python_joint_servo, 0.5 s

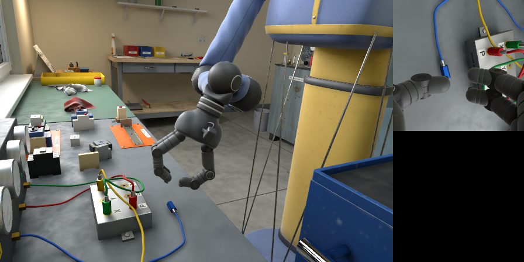R joints 26 8 -70 98 56 -92 36, 676 134 75, 45 -2 -89, 83 -37 43, 22, tips 0 -23 158, 15 21 160, -15 22 160. Torso joints 892. Camera 933 647 391, -49 -81 -31, -86 51 5
arm.servo_j([0.453, 0.148, -1.224, 1.712, 0.976, -1.599, 0.628])
arm.gripper.move(0.022)
arm.move_thumb(0.000, -0.023, 0.158)
arm.move_index(0.015, 0.021, 0.160)
arm.move_middle(-0.015, 0.022, 0.160)
torso.move(0.892)

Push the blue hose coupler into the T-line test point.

arm.servo_j([0.410, 0.039, -1.007, 1.594, 0.793, -1.788, 0.359])
arm.move_middle(-0.015, 0.021, 0.160)
